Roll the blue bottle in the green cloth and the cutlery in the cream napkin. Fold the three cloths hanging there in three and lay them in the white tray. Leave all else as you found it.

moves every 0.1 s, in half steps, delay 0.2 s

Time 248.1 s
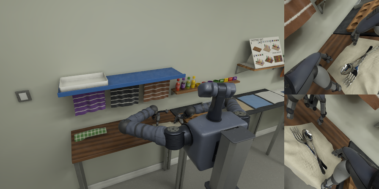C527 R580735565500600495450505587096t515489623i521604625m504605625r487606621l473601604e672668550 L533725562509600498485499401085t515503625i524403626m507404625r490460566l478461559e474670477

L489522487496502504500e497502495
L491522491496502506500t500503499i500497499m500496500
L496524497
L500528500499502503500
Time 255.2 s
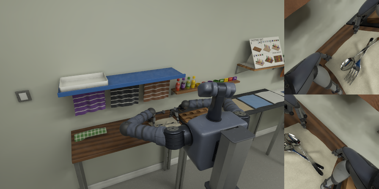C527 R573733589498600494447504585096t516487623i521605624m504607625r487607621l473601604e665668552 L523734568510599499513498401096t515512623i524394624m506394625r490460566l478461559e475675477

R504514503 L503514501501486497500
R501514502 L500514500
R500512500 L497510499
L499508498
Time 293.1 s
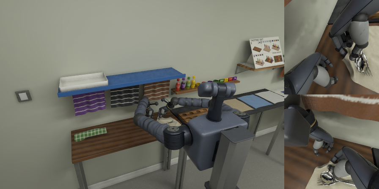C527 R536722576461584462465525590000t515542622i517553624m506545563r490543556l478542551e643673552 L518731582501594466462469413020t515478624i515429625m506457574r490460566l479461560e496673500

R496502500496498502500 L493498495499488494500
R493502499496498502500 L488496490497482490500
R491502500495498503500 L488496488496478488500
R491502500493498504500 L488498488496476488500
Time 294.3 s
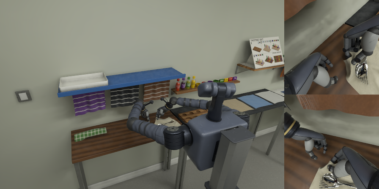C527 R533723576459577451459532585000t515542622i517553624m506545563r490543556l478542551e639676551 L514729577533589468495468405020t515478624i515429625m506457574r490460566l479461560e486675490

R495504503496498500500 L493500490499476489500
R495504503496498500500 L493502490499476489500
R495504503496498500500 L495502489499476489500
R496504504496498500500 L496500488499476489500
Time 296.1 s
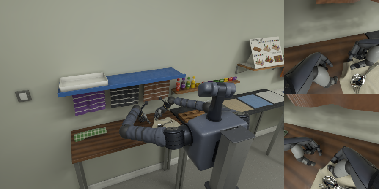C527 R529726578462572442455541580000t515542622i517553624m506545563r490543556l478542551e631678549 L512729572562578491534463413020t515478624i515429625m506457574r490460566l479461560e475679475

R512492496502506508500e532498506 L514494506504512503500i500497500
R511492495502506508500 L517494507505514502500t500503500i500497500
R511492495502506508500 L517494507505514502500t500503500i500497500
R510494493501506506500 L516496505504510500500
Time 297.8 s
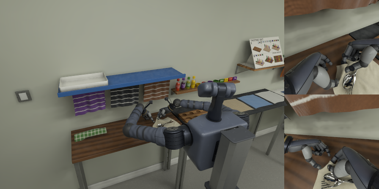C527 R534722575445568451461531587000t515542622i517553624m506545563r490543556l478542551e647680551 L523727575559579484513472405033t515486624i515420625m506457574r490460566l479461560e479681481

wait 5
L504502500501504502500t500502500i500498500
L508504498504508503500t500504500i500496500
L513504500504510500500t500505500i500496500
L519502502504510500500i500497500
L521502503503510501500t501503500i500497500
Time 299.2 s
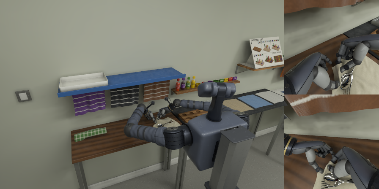C527 R534722575445568451461531587000t515542622i517553624m506545563r490543556l478542551e647680551 L528728576556581482503476403042t515492624i515414626m506457574r490460566l479461560e482682483

L516500497t500497500i500503500m500499500r499500500l501500500
L511500495t500501500i500500499
L508502494t501492499i501508499m500500499r500500499l500500499
L506502495t500498500i500504500m500501500r501500500l500499500e496496496
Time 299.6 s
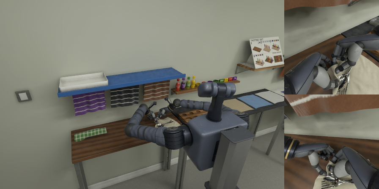C527 R534722575445568451461531587000t515542622i517553624m506545563r490543556l478542551e647680551 L532729575556581482503476403036t515488624i515418626m506457574r490460566l479461559e482682483

L504502496497498499500t500496500i500505501l500500501e496490502
L502500495t500497500i500503500m500500501r500500501l500500501e496496497
L504500494498498501500t501488499i501511499m500500498r500499498l500500498
L504500494498496501500t500496500i500503500m500499500r499500500l500500499
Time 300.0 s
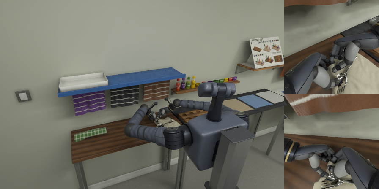C527 R534722575445568451461531587000t515542622i517553624m506545563r490543556l478542551e647680551 L533729574556580481503475403031t515485624i515422625m506457574r491460566l479461559e482682483

L504500494t500496500i500505500
L504500494499498498500t500488498i501513498m500500499r500500499l501500499
L502500495497498499500t499497500i499503500m500500501r500500501l501500501
L500498496t500498500i500502500
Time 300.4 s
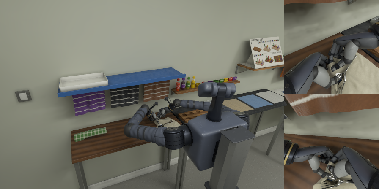C527 R534722575445568451461531587000t515542622i517553624m506545563r490543556l478542551e647680551 L534729573556580482506474404022t516479624i516428625m506456573r490460565l478461559e481682482

L498498496498498501500t500494499i500506499m500500499r500499499l500500499
L494498496t500499500i500502500m500500501r500499500l500500501
L489498496500498500500t501491498i501510498m500500498r500500498l500500499
L487496495498496501500t500504501i499495501m500500501r500500501l500500501
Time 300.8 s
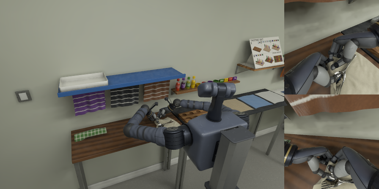C527 R534722575445568451461531587000t515542622i517553624m506545563r490543556l478542551e647680551 L534729572557580481507473404012t515472624i516435625m506456574r490460566l479461559e480681482

L488494493496492502500m500500501
L488492493496488504500
L490490494496488504500r500500501
L491490495493486504500
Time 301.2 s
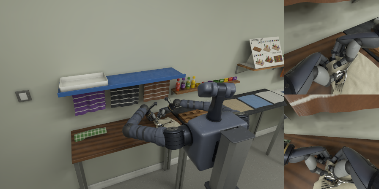C527 R534722575445568451461531587000t515542622i517553624m506545563r490543556l478542551e647680551 L531728571557580482511471405010t515471624i516436625m506457574r490460565l479461559e479681480

L492490493493486504500
L493490495495490503500
L496492496495492503500
hold
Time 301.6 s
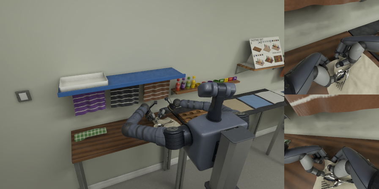C527 R534722575445568451461531587000t515542622i517553624m506545563r490543556l478542551e647680551 L529726570556581484521468408013t515473624i515434625m506457574r490460566l479461560e477678479

L500498500
hold
hold
hold
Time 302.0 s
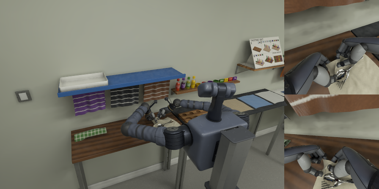C527 R534722575445568451461531587000t515542622i517553624m506545563r490543556l478542551e647680551 L528725569556582485525466409014t515473624i515434625m506457574r490460566l479461560e477677479

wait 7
L501500502t500499500i500501500
L499500503t500497500i500503500
L497500504t501487497i502512497m500500498r500500498l500500498
Lt500496500i500504500m500499500r500501500l501500500
L499500503t500498501i500502501m500500501r500500501
L499500503t499501502i499499502m500500501r500500501l500500501
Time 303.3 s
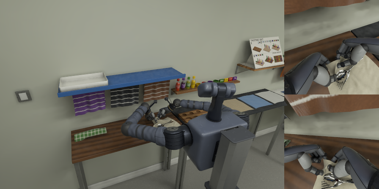C527 R534722575445568451461531587000t515542622i517553624m506545563r490543556l478542551e647680551 L528725570556582485525466409008t515469624i516438625m506457574r490460566l478461559e477677480

L497500504t499498501i500503501
Lt500495500i501506500
L497500504t500494500i501507500
Lt500494500i501507500
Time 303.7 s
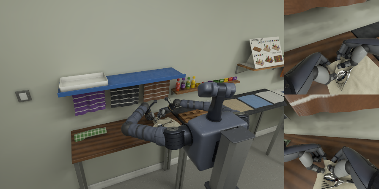C527 R534722575445568451461531587000t515542622i517553624m506545563r490543556l478542551e647680551 L528725570556582484525466409004t515467625i516440626m506456574r490460566l479461560e478677480

Lt500495500i501507499
Lt500494500i501507498
Lt500493499
Lt500492499
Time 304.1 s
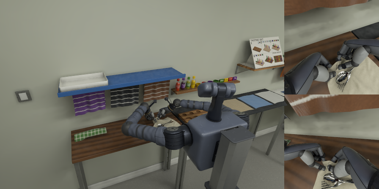C527 R534722575445568451461531587000t515542622i517553624m506545563r490543556l478542551e647680551 L528725571556581485525466409000t515461625i517447626m506456574r490460566l478461560e478677480

Lt501488496i502512496m500500499r500500499l501500499
Lt502476490i504524490m500500497r500500497l501500497
Lt504466483i506534482
Li506533482m500500497r500500497
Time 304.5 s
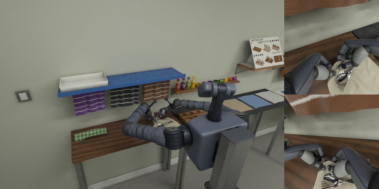C527 R534722575445568451461531587000t515542622i517553624m506545563r490543556l478542551e647680551 L528725571556582485525466409000t515460626i517447626m506456574r490460566l479461559e478677480

Lt504466483m500500497r500500497l501500498
Lm500500497l501500498
Lm500500497r500500497l500500498
Lm500500497r500500497l500500498
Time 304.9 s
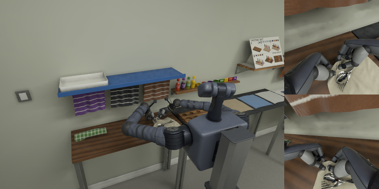C527 R534722575445568451461531587000t515542622i517553624m506545563r490543556l478542551e647680551 L528725571556582485525466409000t515459625i517448626m506456571r490460563l479461557e478677480

Lm500500497l500500498
Lm500500497r500499497l500499498
Lm500500497l500499498
R499502503 L499502503m500499498
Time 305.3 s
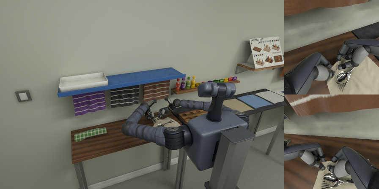C527 R534722575445568451461531587000t515542622i517553624m506545563r490543556l478542551e647680551 L528725571556582485525466409000t512458625i517449626m506456566r490460559l479461554e478677480

R498504505498500496500 L496504506499498498500m500499498r499499499l500499499
R496510511496498493500 L495506509496498497500
R494514514495498489500 L493510512496496496500r499499499l500499499
R491518513494500487500 L494512514496496496500r500498499
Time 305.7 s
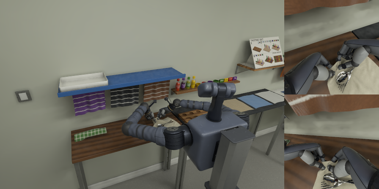C527 R534723576446568450461532586000t515542622i517553624m506545563r490543556l478542551e646680551 L527726572556581485525465410000t512458625i517449626m506455563r490459557l479459552e478677481

R494518514496500487500 L495514512496498496500
R495520512497498486500 L494512510495498498500
R494518510497498486500 L495512509
R494520510496498487500 L495512509497498499500
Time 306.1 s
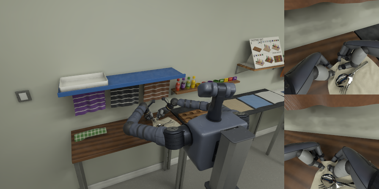C527 R533726578451570447463538585000t515542622i517553624m506545563r490543556l478542551e639679551 L526728574559579483526462411000t512458625i517449626m506455563r490458556l478458551e480679483

R495520509496498488500 L495514507497498499500
R496518506497500490500 L496512506497498499500
R499512503498500492500 L500508504
R500506500499498494500t502518492i503482492
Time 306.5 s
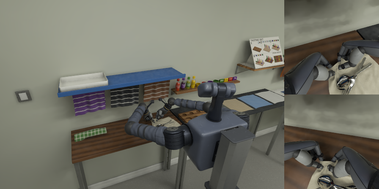C527 R532731581460573444466545583000t515542622i517553623m506545563r490543556l478542551e631679549 L525731576560578482527459413000t512458625i517449626m506455563r490457556l478458551e482680485

R500502500502498495500t502514495i503486495 L500500500
R502500499502498495500t501511496i501488496m500500501
R505500497504496494500t500504499i498495498m500499505r500499502l500499501
R507500496504496494500t500491501i497507500m500501507r500499505l500499505
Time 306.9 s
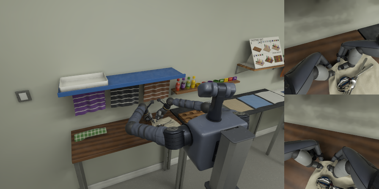C527 R532733581465575443468547582000t516542622i519553624m506545563r490543556l478542551e628678549 L525732577560578481527458413000t512458625i517449626m506455563r490457556l478458551e483680486

R510498497505494491500t502491502i499508501m500499509r500498508l501498507 L497498499
R511496499505492487500t502485502i499513501 L495498498
R512496501506492486500t500493501i499507501m500499504r500499504l501499503 L494500496
R514498502506492486500t500492500i499507500r500500502l500500502 L494500496
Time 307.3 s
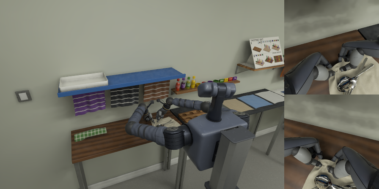C527 R533733581469577444468547582000t514538623i516556624m506545568r490542560l478541554e627677549 L525732577560578482527458413000t512458625i517449626m506455563r490457556l478458551e483680486

R518498505506492486500t500496500m500500501 L495500498
R520498508506492486500t500497500r500499501l500500501 L495500498
R520498508505492487500r500499501 L495500498
R517498507504494489500e495482503
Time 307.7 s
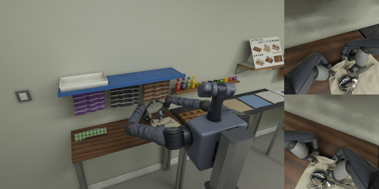C527 R537733581483583447467546582014t515526624i515567625m506544574r490541565l478539559e625674549 L523732576560578482527458413000t512458625i517449626m506455563r490457556l478458551e483680485

R515498508503496492500 L497500499
R512500507502496495500 L499498498
R505500502501498497500
hold
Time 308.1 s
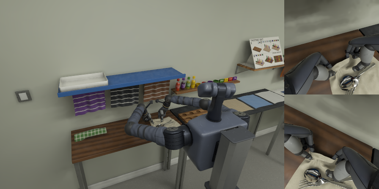C527 R542732583492585449467547582016t515525624i515568625m506544574r490540566l478539560e624670549 L522732576560578482527458413000t512458625i517449626m506455563r490457556l478458551e482680485

L500500500
hold
R503500501
R506500504502500499500
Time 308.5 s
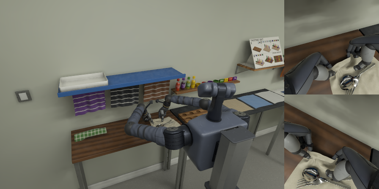C527 R542732584494586449467547582016t515525624i515568625m506544574r490540566l478539560e624670549 L522732576560578482527458413000t512458625i517449626m506455563r490457556l478458551e482680484

R512500507501498497500
R518500509503498496500
R521500510503498496500
R523500511503498496500
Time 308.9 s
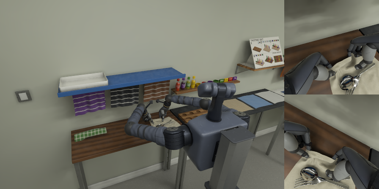C527 R544733585495586449467547582016t515525624i515568625m506544574r490540566l478539560e625670550 L522732576560578482527458413000t512458625i517449626m506455563r490457556l478458551e482680485

R523498511503498496500
R522498509503498496500
R521500510503498496500
R521500510
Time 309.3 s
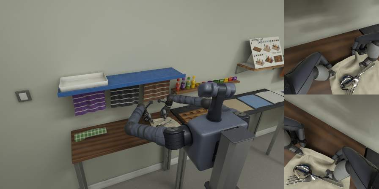C527 R549732587498587451467546583016t515525624i515568625m506544574r490540566l478539560e628670551 L522732576560578482527458413000t512458625i517449626m506455563r490457556l478458551e482680485

R521500507501500497500
R522500509502500499500
R522500509504498498500
R522500509
